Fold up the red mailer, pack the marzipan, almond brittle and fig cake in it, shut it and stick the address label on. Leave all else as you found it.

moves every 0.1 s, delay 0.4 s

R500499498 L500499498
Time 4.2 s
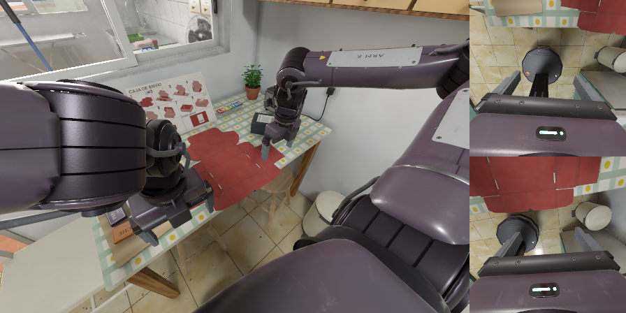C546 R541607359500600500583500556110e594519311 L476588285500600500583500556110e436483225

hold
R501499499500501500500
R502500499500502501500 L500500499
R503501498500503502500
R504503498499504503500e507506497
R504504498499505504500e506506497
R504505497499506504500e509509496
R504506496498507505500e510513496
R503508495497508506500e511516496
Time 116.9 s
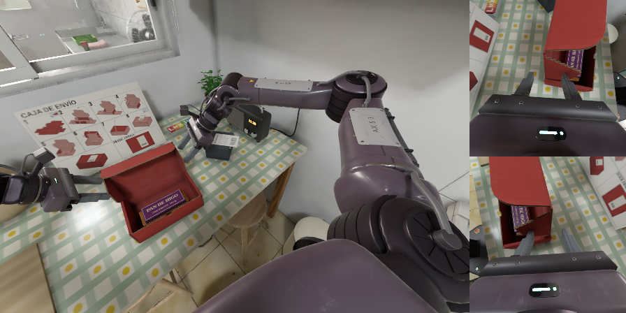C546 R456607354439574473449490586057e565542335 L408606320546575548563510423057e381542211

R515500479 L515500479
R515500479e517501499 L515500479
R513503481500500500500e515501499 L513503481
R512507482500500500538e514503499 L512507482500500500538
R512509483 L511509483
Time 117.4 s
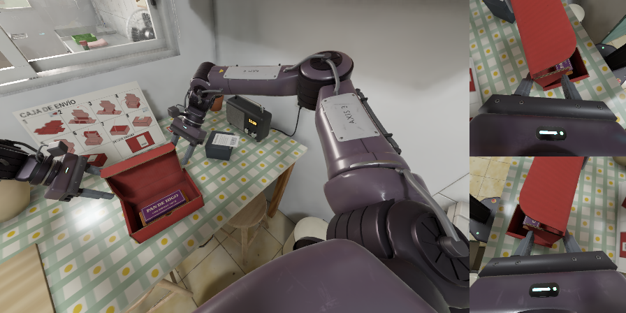C546 R455606346456578455418487556057e553535335 L415606318557578526525513404057e386534222

R512512484 L511511483
R512515485 L511514484
R510514487499500499500 L509516485498500499500
R507506492493499494500 L506509489492501495500
R505498496487498490500 L503501493485502492500
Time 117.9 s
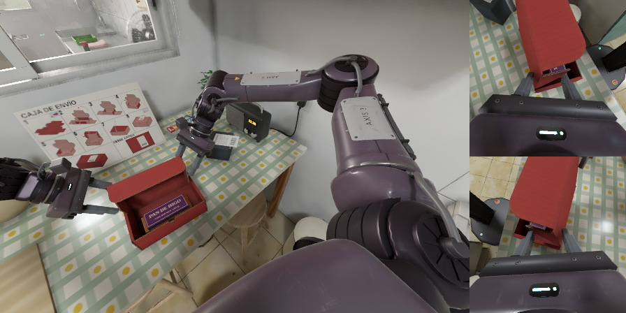C546 R462609337456578455419486556057e562537334 L422609309557578526525514404057e382537213

R503495498485497488500 L501497496482503490500
R505495498484497486500 L500495495481503489500
R507491497482496485500 L500492492479504489500
R507488496482496485500 L500489491480504489500
R504491498489497491500 L501491496487502492500
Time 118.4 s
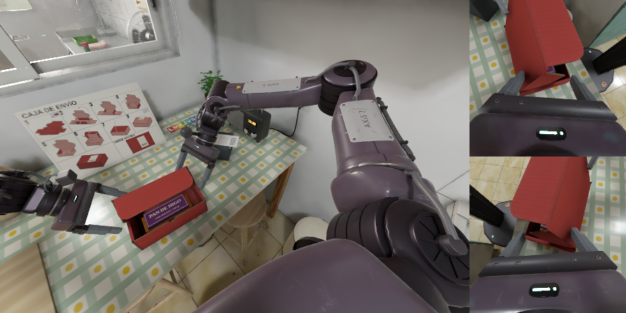C546 R465613333463576447417498556095e559538336 L424612304562576518525502403095e382539216

R501496499497499497500 L501495498
hold
hold
L501500499
hold
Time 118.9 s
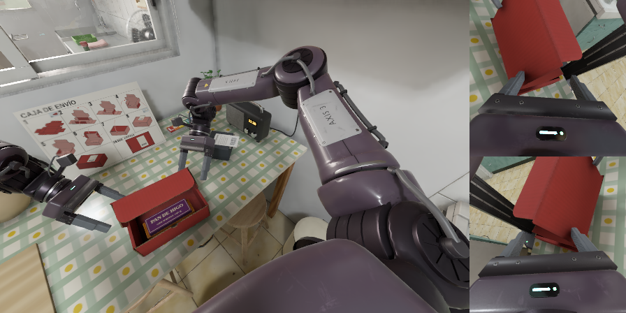C546 R468609332484564425418533546095e536532334 L425609301576564490516466407095e391534234

hold
R501501498
hold
hold
R503487495494499496500 L504485496495500496500
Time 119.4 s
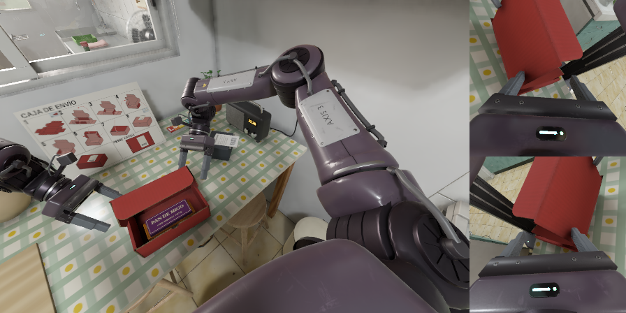C546 R468608332484564425418534546095e535532334 L424608301577563489516466407095e391534235

R505473493489499491500 L506472494489500493500
R504468492490500489500e473477485 L507469493486499494500e520478519
R503472491493502488487e488481489 L508473494485498497487
R497484491500506485500e492489493 L511484500486494505500
R489497492509510483483e492496496 L513496508487490514483e505497505
R487504490517513483500e506502503 L513505509490487521500e496500494
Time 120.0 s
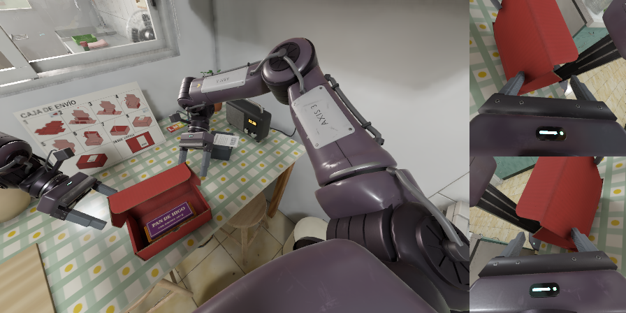C546 R469601331490557418421545541095e528525329 L426601300581557483513455412095e396528239

R489506489521513486480e522504508 L512506506495487525479e491499487
R496506492521508497500 L508506501504491521500e486501479
R500506496518503507493 L504506499513497515493
R501506499514501510500 L501505499514499510500
R500505500511500508500 L500504500511500508500
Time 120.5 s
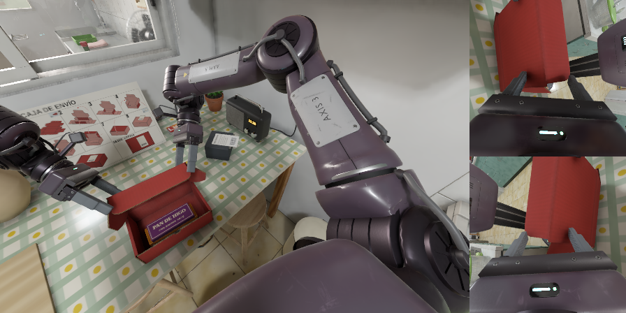C546 R465597327494567426442558557078e529521328 L431596302573566481535441427078e397525239

R500505499510500507500 L500504499509500507500
R500504499510500507493 L501504499510500506493
R501504499510500508500 L501503498510500507500
R501503499510500508500 L501503498510500507500
R500504499510500508500 L500503499511500507500
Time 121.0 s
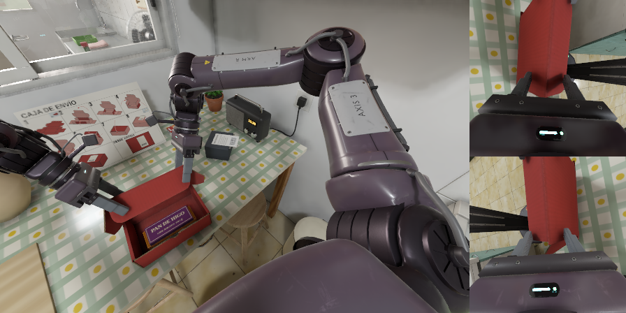C546 R464600325483586452444531577064e550525333 L433600303551586501555469423064e388526225

R500504499511500507493 L500504500511500507493
R500504499510500507500 L500504500510500507500
R500504499510500507500 L500503499509500507500
R501504499510500507500 L501503499509500507500
R501504499509500507497e513502497 L501504499510500507500
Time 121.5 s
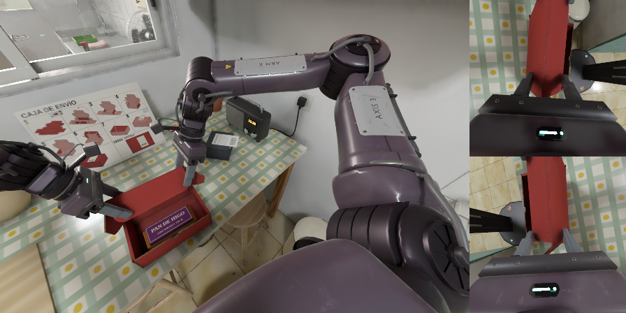C546 R464602325469590469442508581052e560528333 L432602303539590519558492419051e385528216

R503507496510500507500 L502507496511500508500e497503488
R506511492511500508503 L505509492511500508500e497503488
R507513490509500506500 L506511490509500506500
R507515491506500503506 L506513491506500504504
R504516493503500502500 L504514494503500503500
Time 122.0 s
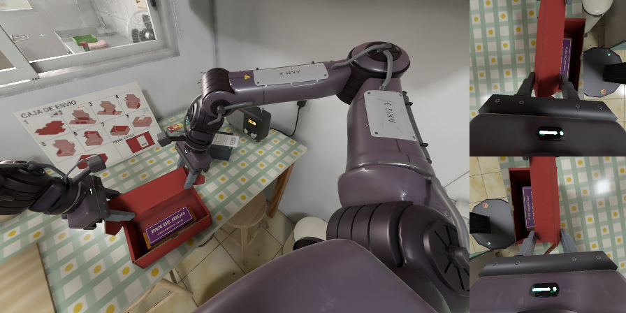C546 R464604325457589487442484580048e569530331 L433604303527589536557515420051e383529210

R503515495501500501504 L503517495501500501507
R503515496 L503517495
R503513497 L503517494
R502509497500500500500 L502511496
hold
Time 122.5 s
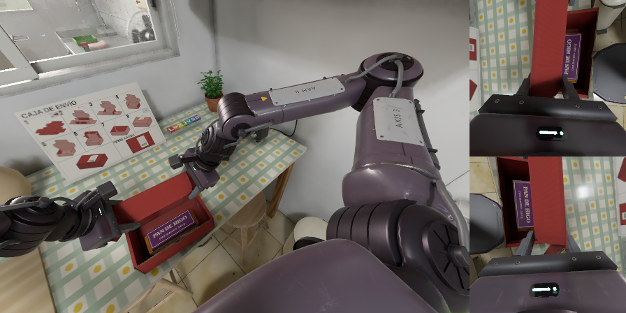C546 R466611322449586498445468577059e574535331 L435610300518586548555532423052e382533207

hold
hold
hold
hold
R500501501 L499505501
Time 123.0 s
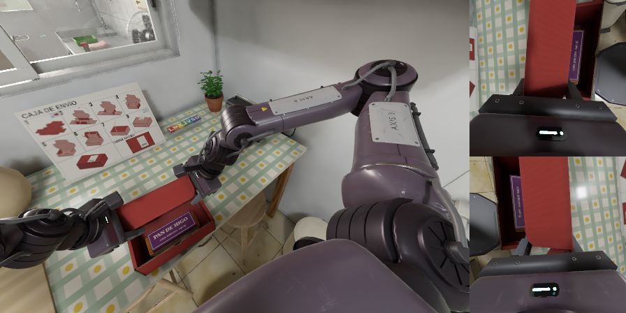C546 R467616322447585499446467577059e574536331 L435614299517585550555534424060e381535207

R498500504 L497504505
R493500512 L493503512
R489500519 L489504519e502498513
R487501523 L488505523e503498516
R487502523 L487506524e503500517
R488503523 L489506523
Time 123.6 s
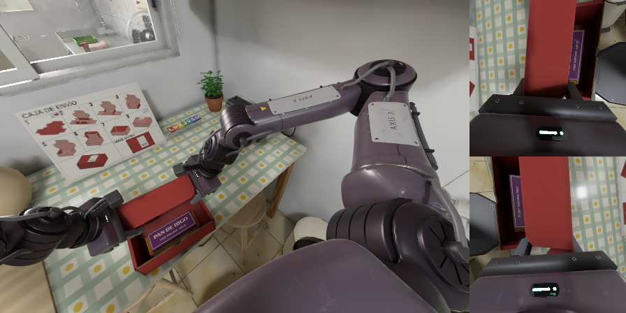C546 R466616323448585499445467577059e573536332 L434613301517585549555533423059e381535209

R493503515 L494507515
hold
hold
R501500500500500500500 L501500500500500500500
R501500501 L501500501
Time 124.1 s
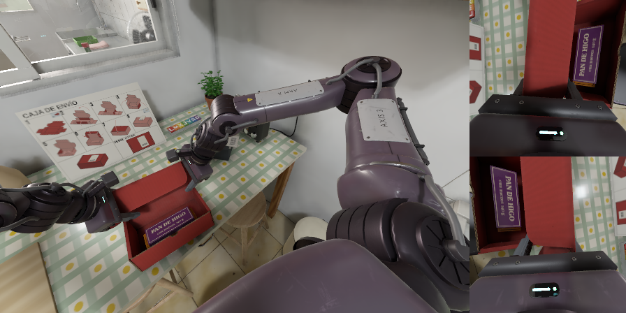C546 R459615334449586499445468577059e567535334 L428613312517585549555533423059e383534214

hold
hold
hold
hold
hold
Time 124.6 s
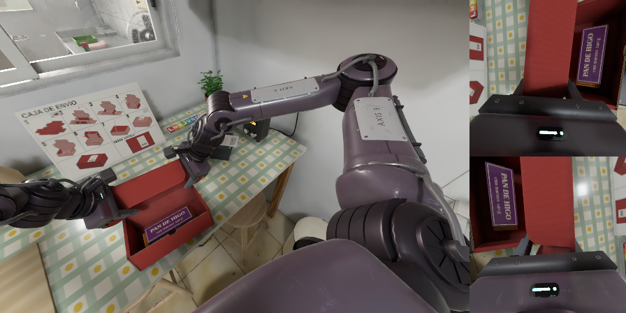C546 R459614335450587499444469577059e566535334 L427612312517585549556533424059e383533214

R497503506499500502500 L501506506499500500500
R494505512499500503500 L499510512498500500500
R491505517 L496509517498501500500
R490505519 L495508520
R491505516 L497507517
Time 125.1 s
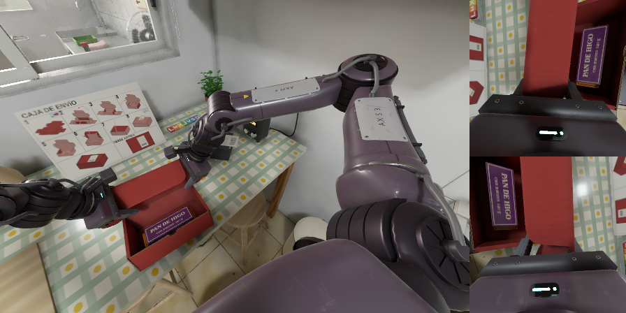C546 R459614335450586499444469577059e566535334 L427612313517585549556533424059e383534215

R495505510 L501506511
R498504505 L505504506
hold
hold
hold
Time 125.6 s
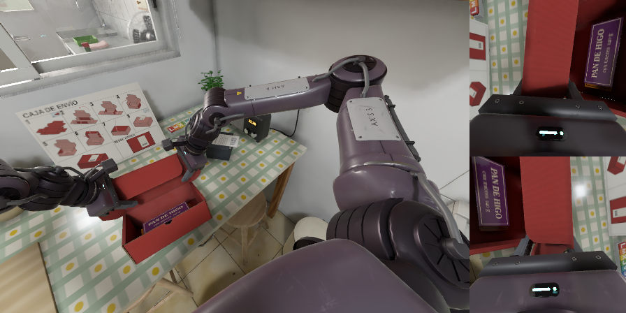C546 R455615343449586499445469577059e562535335 L422614321518586547556531423059e385534221

R502503496 L509502498
R505502490 L512501492
R509501485 L515501487
R510501481e511500497 L516502483e499498494
R511501480 L516503482
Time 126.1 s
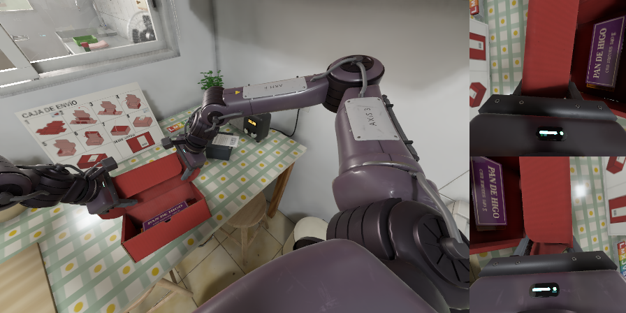C546 R454615344449586499445468577059e563536335 L422614321518586547556531423059e384534220

R511501480 L516504481
R511502481 L514505481
R510501482 L513506482
R510501482 L512506482
R509501483 L511507483
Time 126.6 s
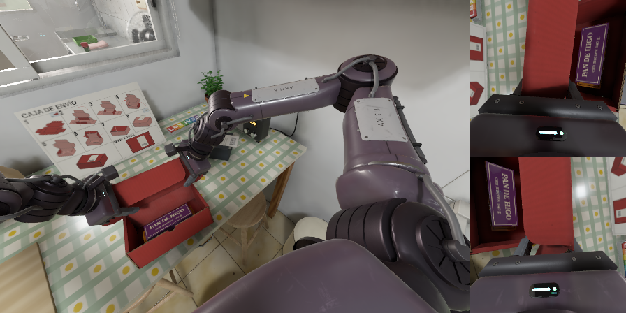C546 R460614335449586499445468577059e569536333 L428612312517586549555532423060e383533214

R506501488 L508507487
R504501492 L505506491
R503500494 L503505493
R503500494500500500540 L503504494498500499539
R503498497500500500540 L500502494
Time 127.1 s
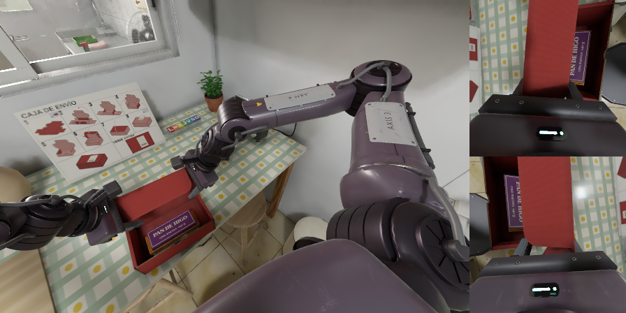C546 R465615325447585499445468577059e573537332 L434613303517586549555533423060e381534209

R503496500500500500540 L498500495
R503494501500500500540 L496498495e500496496
R505494502500500500536 L494496495
R513493507 L488493491
R522492512 L482491485
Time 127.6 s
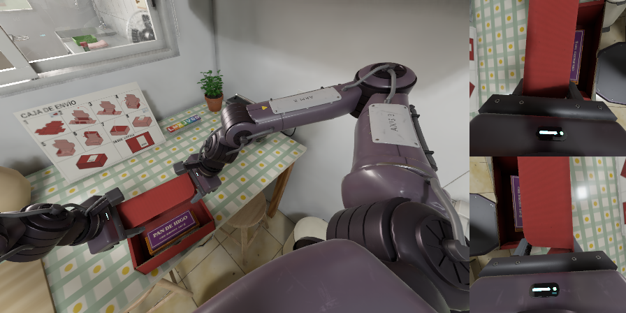C546 R467615323448585498445468577059e576537331 L435613300517586548555532423065e381534207

R526492511499500499500e523503488 L479492480499500498500
R527495506496500498500e521502488 L480495476497501497500
R529499501493500497500 L482499471495501495500
R531502498491500497500 L484502467494501493500
R532502495490500496500 L486503465493501492500
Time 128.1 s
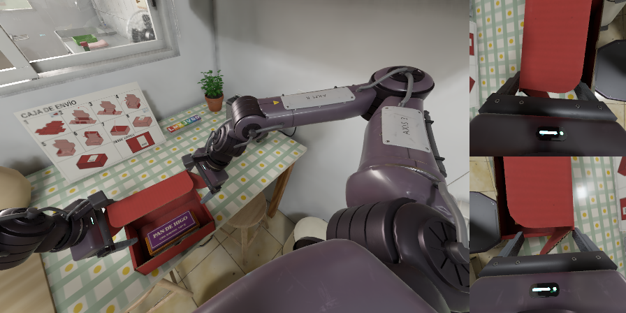C546 R474611327448585498445468577100e586539326 L428610294518586547555531423100e381535195

R531502494491500496500 L487503467493501492500
R519501496495500498500 L492502480
R506500499498500499500 L498501493
R500500500 L500500499499500500500
L500500500
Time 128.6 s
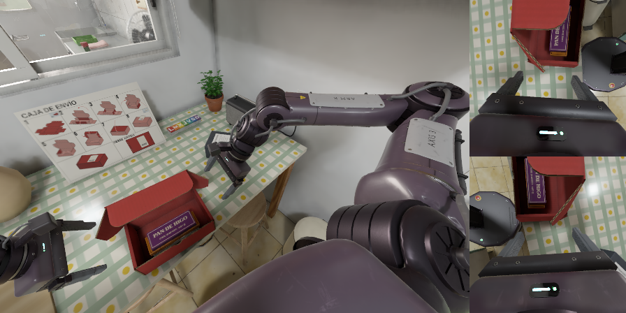C546 R491611327453587485444483581100e597544318 L419611278530588538557516419100e383542177

hold
hold
hold
hold
hold
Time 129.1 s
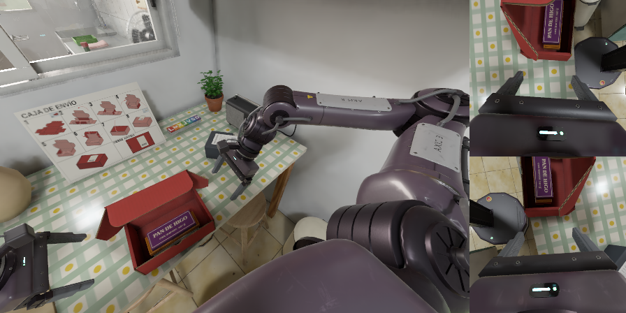C546 R494612326454587482444487582100e598544318 L418611275532588535557512419100e383543176

hold
R506509484497500500460 L512510488499501497460
R511519470494500499460 L523520478497501494460
R512523465493500499460 L527523474497500494460
R509523466493500500500 L527523477497500494500
R503522468494500500460 L527523485498501495460
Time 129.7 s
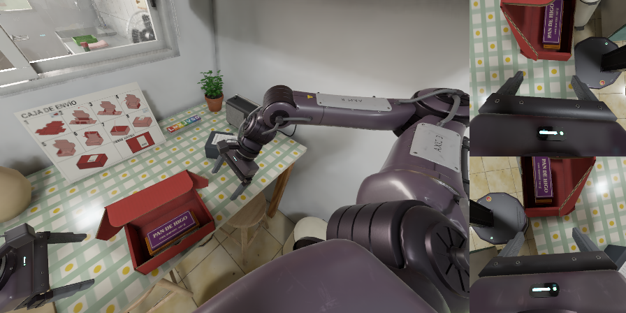C546 R495613324454587480444488582100e599545317 L420613273534588534557510418100e384544175

R495522472496500499460 L527522493498501496460e495499510
R486521475498500499460 L528521502499500497460e493495523
R479520478499500500460 L528521511500500499460
R476519479500500501460 L528520515500500500460
R476518482500500501460 L526518516500500500472
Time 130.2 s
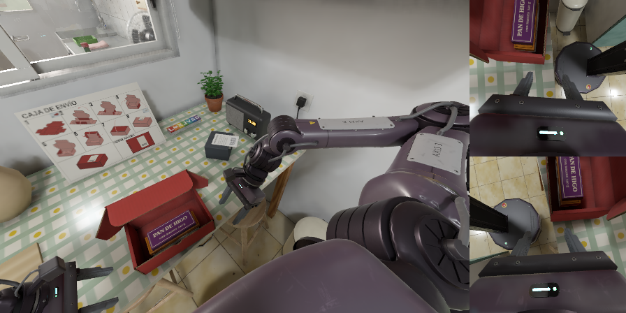C546 R497625308455585471444498583061e601549315 L433625264542585530556501417060e384548172

R480510494500500500461 L512510515
R485502508500500500500 L496502515
R487499517 L488499517
R486499521 L486499520
R485499522 L484500523
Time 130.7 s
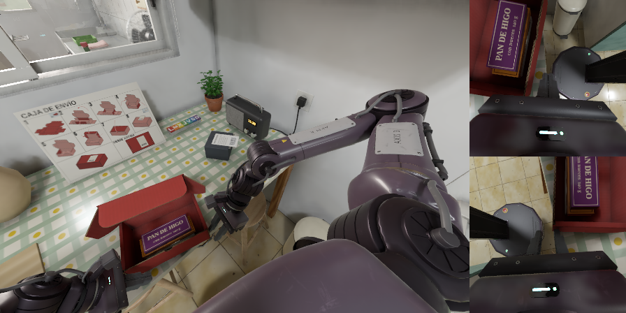C546 R485636297456584470444500583010e584548327 L447636271544585529556499417000e379546193

R484499523 L483500525e500495518
R484500524 L483500525
R484500523 L484499524
R485499521e481497506 L485500522
R487498519e483496505 L487499519
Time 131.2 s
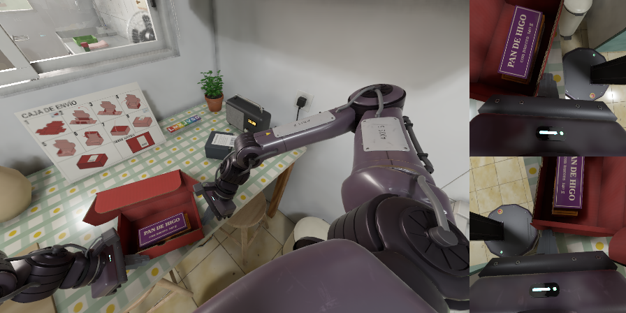C546 R478636308455584470444500583000e579548331 L440636281544585529556499417000e379546199

R491499514e489497504 L491499513
R495500508 L494499508
hold
R502498500 L498498499
R514492503500501500500 L492492489500499500500
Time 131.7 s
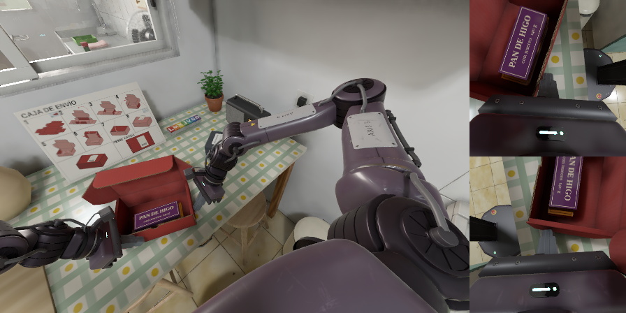C546 R469635320455584470444499583000e569546334 L432636294544585529556499417000e380544208

R524484508500503501540 L484484481501497500540
R526479515500510502540 L477479481502490500540e499494461
R523477522500518502540 L471476487502482499540
R518476530499525503540 L466476494503475498540
R514475534499529504540 L463476500504471498540
